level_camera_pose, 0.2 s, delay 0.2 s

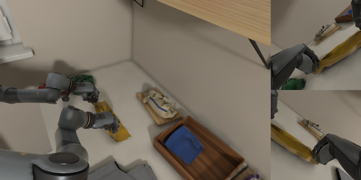R -96 667 532, 20 97 12, 84 -24 48, 0, tips 17 42 121, 24 57 124, 6 59 124, -13 54 121. L -203 669 711, 20 97 11, -84 23 -49, 0, tips 18 -42 122, 24 -57 124, 6 -59 125, -13 -53 121. Camera 740, 2 64 77, 100 -3 0
R476667383520597512584476548000t500500500i500500500m500500500r500500500 L449667428520597511416523451000t500500500i500500500m500500500r500500500

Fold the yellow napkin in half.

R470673380525596514583471548000t502513495i499491497m500494498 L444674425524596514417528452000t502486495i499510496m500506497
